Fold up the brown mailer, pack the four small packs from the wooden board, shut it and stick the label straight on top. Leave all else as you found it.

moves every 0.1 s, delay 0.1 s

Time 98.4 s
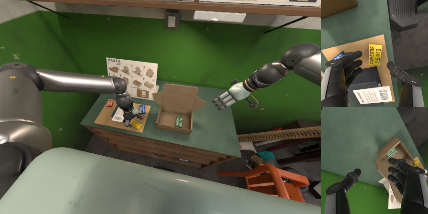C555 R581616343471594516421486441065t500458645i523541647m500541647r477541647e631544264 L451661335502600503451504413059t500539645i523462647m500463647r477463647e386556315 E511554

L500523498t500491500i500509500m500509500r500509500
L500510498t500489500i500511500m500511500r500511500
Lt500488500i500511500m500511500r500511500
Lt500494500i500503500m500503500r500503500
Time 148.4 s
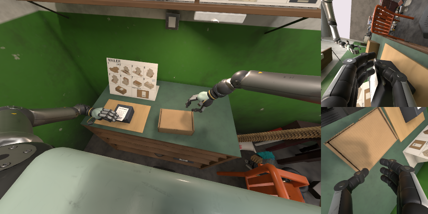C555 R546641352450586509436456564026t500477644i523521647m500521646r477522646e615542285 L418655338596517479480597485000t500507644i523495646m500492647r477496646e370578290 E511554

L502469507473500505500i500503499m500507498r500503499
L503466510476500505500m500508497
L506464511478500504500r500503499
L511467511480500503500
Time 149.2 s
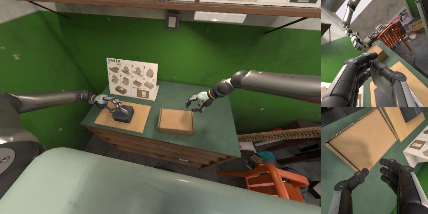C555 R546641352450586509436456564026t500477644i523521647m500521646r477522646e615542285 L433632345595512472472570435000t500506644i523498644m500492647r477498645e368564294 E511554

L562497499502495498500
L562497499502495499500
L561497499502495499500
L562497499502495499500e512514511
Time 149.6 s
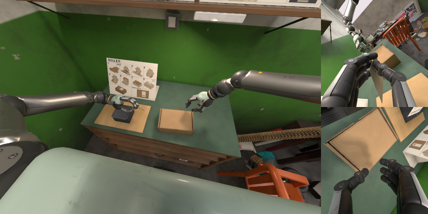C555 R546640352450586509437456564026t500477644i523521647m500521646r477522646e615542285 L459631346597510479478572434000t500506644i523498644m500491647r477498645e369568294 E511554

L563498499501495499500e516513515
L562497499502495498500e518516515
L562497498502495498500e521517516
L562498499502495499500e524517518
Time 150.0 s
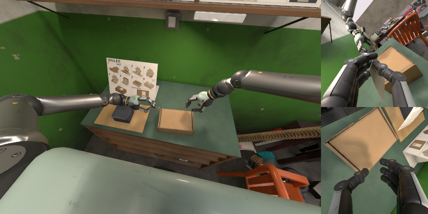C555 R546640352450586509437456564026t500477644i523521647m500521646r477522646e615542285 L487630346599508485484573434000t500506644i523498644m500491647r477498645e375573300 E511554

R500499499 L563498499502495499500e528518519
L562498499502494499500e530519517
L554497499501495499500e529517515
L543498498501496499500e525514512
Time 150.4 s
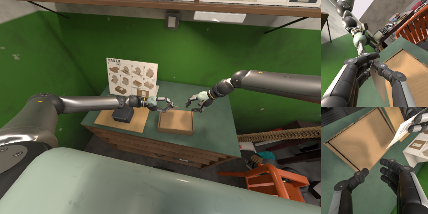C555 R546640352450586509437456564026t500477644i523521647m500521646r477522646e615542285 L513629346599507492490575434000t500506644i523498644m500491647r477498645e386581308 E511554

L524500499
L508499499m500509496
hold
hold
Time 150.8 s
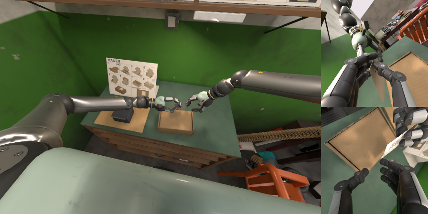C555 R546640352450586509437456564026t500477644i523521647m500521646r477522646e615542285 L522629346600506495492575435000t500506644i523498644m500492647r477498645e392584311 E511554

hold
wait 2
L499499499
hold
hold
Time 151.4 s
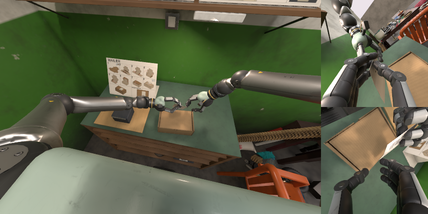C555 R546640352450586509437456564026t500477644i523521647m500521646r477522646e615542285 L522629346600506495492575435000t500506644i523498644m500492647r477498645e392584311 E511554

hold
L500509498497499501500
L499519496494499501500
L499525494492499501500
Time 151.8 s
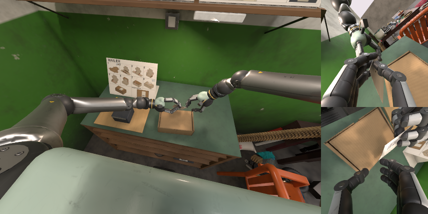C555 R546640352450586509437456564026t500477644i523521647m500521646r477522646e615542285 L522632345600507496492573432000t500506644i523498644m500492647r477498645e392585311 E511554

L498526492490499502500
L498525489489499503500t500492496m500508497
L498520487490499502500
L497517486490499502500
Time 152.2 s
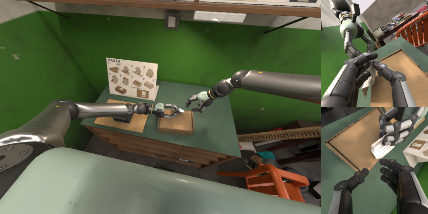C555 R546640352450586509437456564026t500477644i523521647m500521646r477522646e615542285 L521643342600509496491562422000t500505643i523498644m500491647r477497645e394590308 E511554

L497513486491499502500t500494497r500502499
L497508487494499502500t500496498i500499500m500506498r500501499
L498503489t500497499i500498501m500505498r500501500
L499500493t500496499m500506498r500501500
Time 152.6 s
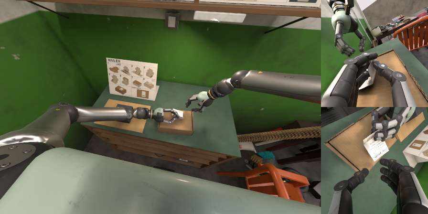C555 R546640352450586509437456564026t500477644i523521647m500521646r477522646e615542285 L520648337599511496491552415000t500505643i523498644m500491647r477497645e393593306 E511554

Li500499501
Lt500495498r500502499
Li500501500r500503499
Lm500507498
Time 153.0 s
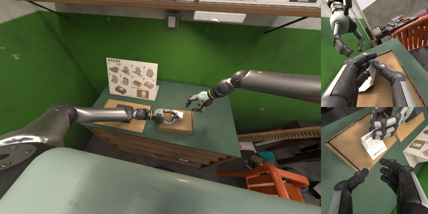C555 R546640352450586509437456564026t500477644i523521647m500521646r477522646e615542285 L520648336599511496491552415000t500505644i523496645m500490647r477497646e392593305 E511554

L502499497500497500500
L505499496500494500500e501503498
L507500496500493500500
L506499496500493500500
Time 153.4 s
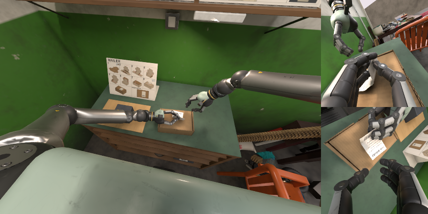C555 R546640352450586509437456564026t500477644i523521647m500521646r477522646e615542285 L522648335599511502496552415000t500505644i523497645m500491648r477498646e392594304 E511554

L503499497
hold
hold
hold
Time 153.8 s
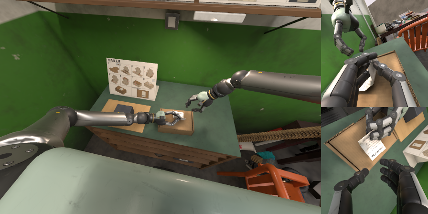C555 R546640352450586509437456564026t500477644i523521647m500521646r477522646e615542285 L523648335599511507500552415000t500505644i523497645m500491648r477498646e392595303 E511554

R482504500500499500500
R464510500
R455516501500499500500e476511523
R457519502500498500500 L500500500
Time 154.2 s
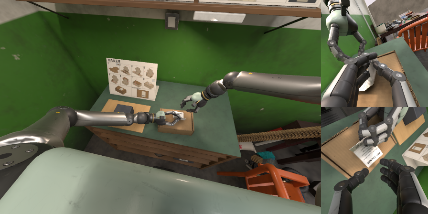C555 R536644353450586509436456563026t500477644i523521647m500521646r477522646e611544289 L523648335599511507500552415000t500505644i523497645m500491648r477498646e392595303 E511554

R470522500 L500500502
R487522499 L501499502
R497517498 L501499501
R501510498
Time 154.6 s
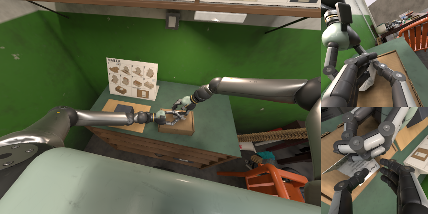C555 R526653353450586507435457562026t500477644i523521647m500521646r477522646e602550296 L523648335599511507500552415000t500505644i523497645m500491648r477497646e393595303 E511554

R501506498
Rt500497502
Rt500495503 L501500500
Rt500494503 Lt500494497i500501500m500508497
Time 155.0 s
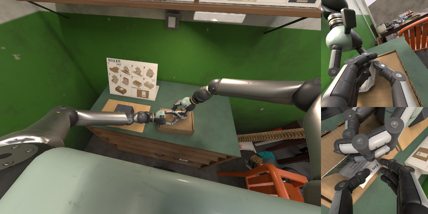C555 R526654353450586508435457562022t500481643i523521647m500521646r477522646e602552297 L523648336599511507500552415000t500505644i523497645m500491648r477497646e393596304 E511554

Rt500493503 Lt500493496i500502499m500509496r500504498
Rt500492503 Lt500492496
Lt500494497m500507497r500503498
Rt500491504 Lt500498499i500499500m500502499r500501499
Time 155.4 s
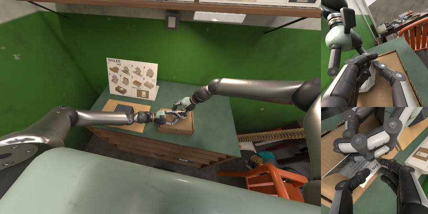C555 R526654353450586508435457562023t500481643i523521647m500521646r477522646e602552297 L523649336599511507500552415000t500505643i523499645m500491647r477497646e393596304 E511554

Rt500490504 Lt500501500m500500501r500499500
Rt500490504 Li500498501m500499500
Rt500489503 Lt500502501i500498501r500499500
R500505499t500489503 Lt500503501i500497501m500499500r500499500
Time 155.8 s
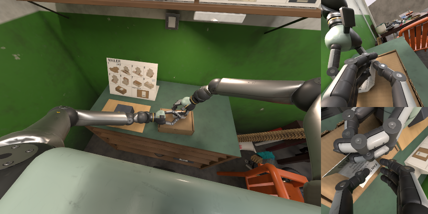C555 R526654354450586508435457562024t500480645i523521647m500521646r477522646e602552297 L523649336599511507500552415000t500505643i523498645m500489648r477496646e393596304 E511554

Rt500489503 Lt500505501i500496500m500497500r500497500
Rt500489503 Lt500507501i500495500m500496500r500496500
Rt500489503 Lt500508501m500497500
Rt500489503 Lt500507501i500498500m500499500
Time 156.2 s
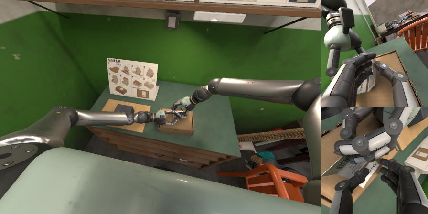C555 R526654354450586508435457562025t500478645i523521647m500521646r477522646e602552297 L523648336599511507500552415005t500508643i523493645m500486648r477493646e393596304 E511554

Lt500506501i500499500r500498500
Lt500509501i500494501m500498499r500494500
Rt500489502 L501499499t500511501i500492501m500497499r500492500
Rt500488502 Lt500511501m500498499
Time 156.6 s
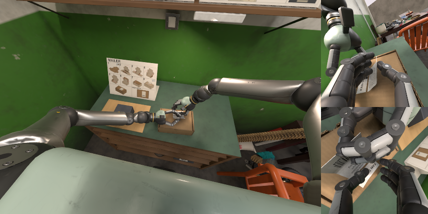C555 R526654354450586508435457562025t500478645i523521647m500521646r477522646e602552297 L523648336599511507500552415013t500515644i523489646m500485647r477489646e393596304 E511554

L501500498
L501500494t500510501i500495500m500497499r500496500
L500499488t500508501i500495500m500496500r500496500
Rt500489503 L499498480t500508501i500495500m500496500r500496500
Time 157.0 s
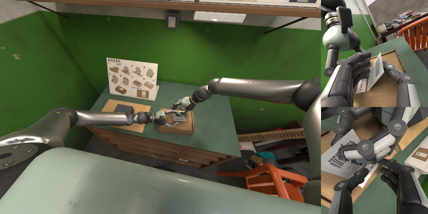C555 R525654353450586507435457562027t500477645i523521647m500521646r477522646e602552296 L523649335599512507500552415024t500524644i523483646m500482646r477483646e393596303 E511554

L499497472t500509501i500496501m500496501r500496501
L497495467i500496500m500497500r500496500
R501505498 L493493474502500500500t500501500i500496500m500496500r500496500
R501502498t500490503 L486483481506501499500t500497500i500496500m500496500r500496500e483488494
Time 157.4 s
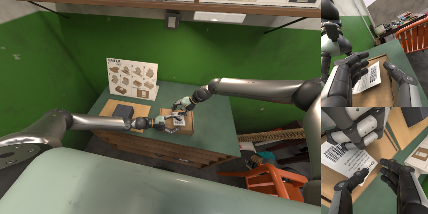C555 R525654354450586508435457562027t500477645i523521647m500521646r477522646e602552297 L522648325599511507500553415036t500531645i523478647m500478647r477478646e389596301 E511554

R501498498 L476472490511501499500t500498500i500496500m500495500r500495500e475477494
R501494497500498498500t500491502 L470464497514501498500i500496500e471471492
R501492496501495495500t500493501 L468463499514502498500
R501494495502488490500t500498500 L470471499510502499500
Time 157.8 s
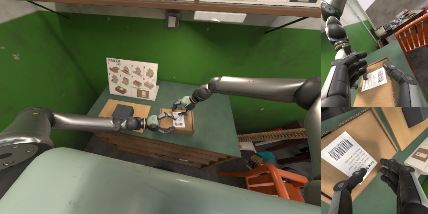C555 R525652353452587507432458560034t500470647i523521647m500521646r477522646e601550296 L511635320599508508500566425038t500529645i523473647m500473647r477473646e379587296 E511554

R501499494503482484500t500506498 L474481499505501499500
R500501494503478480500t500508498e456475521 L477489498502501499500
R501503493503477478500e454479519 L478491498
R501504493503478479500t500504499e455491516 L479492498500500500500
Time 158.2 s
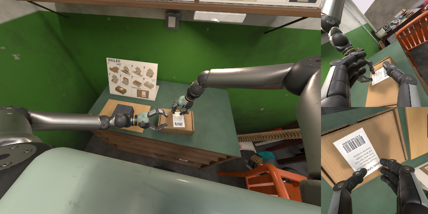C555 R526652351474597500410476537030t500474646i523521647m500521646r477522646e590541303 L499627320600507507499572431039t500529645i523472647m500473647r477472646e369577290 E511554

R502505493503480481500e459499513 L479492498
R502507494502486486500e473503508 L480491497
R501510495501492492500t500501500e485510505 L480492497
R500508497e491509503 L480492497
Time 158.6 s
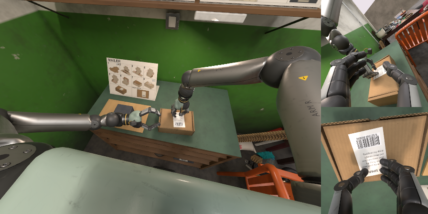C555 R528655349499600500401499512027t500476645i523521647m500521646r477522646e575539308 L490624320600507507499572430039t500529645i523472647m500473647r477472646e364570285 E511554

R500503497 L480491498
R500498490 L483493498
R499494483t500501500 L487495498
R499494481 L492496498
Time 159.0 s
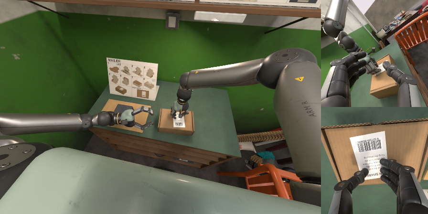C555 R527655346500600500401500510027t500477645i523521647m500521646r477521646e574540308 L481621319600507507499572430039t500529645i523472647m500473647r477472646e360565279 E511554

R499499480
R499505487
R499508494
R500503496
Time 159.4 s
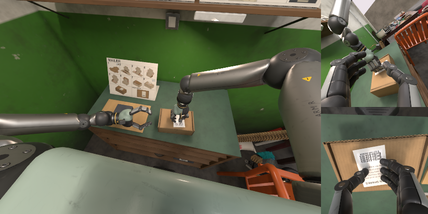C555 R526656340500600500401500510026t500477645i523521647m500521646r477521646e577540307 L480620319600507507499572430039t500529645i523472647m500473647r477472646e359563277 E511554

R500497492
R499494485
R498492479
R498498481
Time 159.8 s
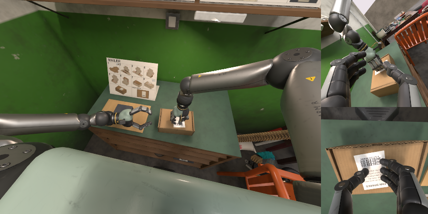C555 R526655335500600500401500510026t500477645i523521647m500521646r477521646e578539307 L480620319600507506499572430039t500529645i523472647m500473647r477472646e359563277 E511554

R499505488
R500507494 L500500499
R501504496t500499500i500501500m500501500e496499501
R505495495e504492498
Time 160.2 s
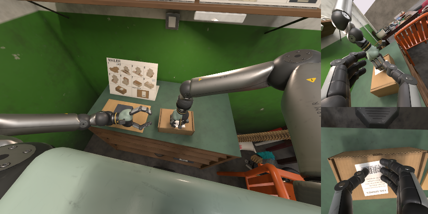C555 R525656331500600500401500510026t500477645i523521647m500521646r477521646e579540307 L479620319600507507499572430039t500529645i523472647m500473647r477472646e359563277 E511554

R512487493t500498500i500502500m500502500r500502500
R523482493t500497500i500503500m500503500r500503500
R533480495t500498500i500502500m500502500r500502500
R538481496t500495500i500504500m500504500r500505500
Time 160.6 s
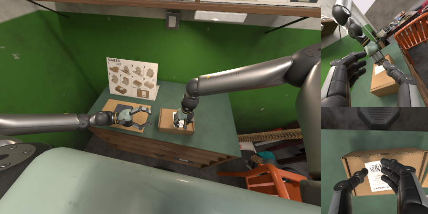C555 R532650329500600500401500510031t500475645i523523647m500523646r477523646e585535304 L480620319600507507499572430039t500529645i523472647m500473647r477472646e359563277 E511554

R539481497t500498500i500501500m500502500r500502500
R540481497t500495500i500504500m500504500r500504500e527484481
R540481497t500498500i500502500m500502500r500501500e527483479
R539480497t500495500i500505500m500504500r500504500e530492477
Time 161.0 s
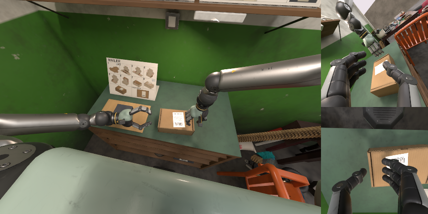C555 R549642328500600500401500510038t500471645i523527647m500527646r477527646e598529296 L479620319600507507499572430039t500529645i523472647m500473647r477472646e358563277 E511554

R538481497t500499500i500502500m500501500r500502500e531499476
R535484497t500496500i500504500m500504500r500505500
R528487497t500495500i500505500m500506500r500506500
R516492498t500495500m500505500r500505500
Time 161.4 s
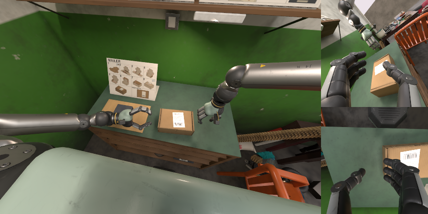C555 R564635327500600500401500510044t500468645i523530647m500530647r477531646e611526286 L479620319600507507499572430039t500529645i523472647m500473647r477472646e358563277 E511554

R505497499
hold
hold
hold
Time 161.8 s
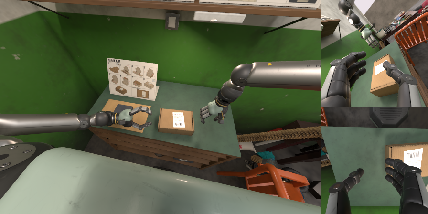C555 R567634327500600499401500510051t500465645i523534647m500534646r477534646e614525283 L479620319600507507499572430039t500529645i523472647m500473647r477472646e358563277 E511554

hold
R502500499501500500500
L501499498
hold
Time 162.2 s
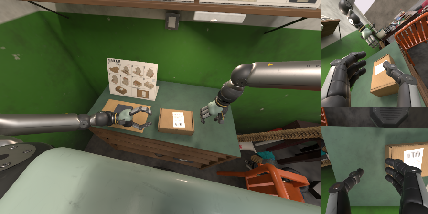C555 R567634327500600500401500511052t500465645i523534647m500534646r477534646e614525283 L479620319600507507499572430039t500529645i523472647m500473647r477472646e358563277 E511554

hold
hold
hold
L501499499
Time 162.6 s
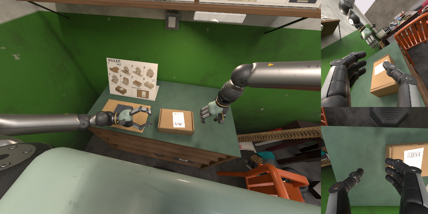C555 R567634327500600500401500510052t500465645i523534647m500534646r477534646e614525283 L479620319600507507499572430039t500529645i523472647m500473647r477472646e358563277 E511554

hold
hold
hold
hold
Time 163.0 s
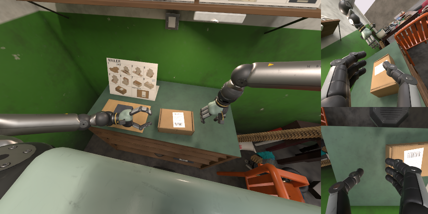C555 R567634327500600500401500511052t500465645i523534647m500534646r477534646e614525283 L480620319600507507499572430039t500529645i523472647m500473647r477472646e358563277 E511554

done
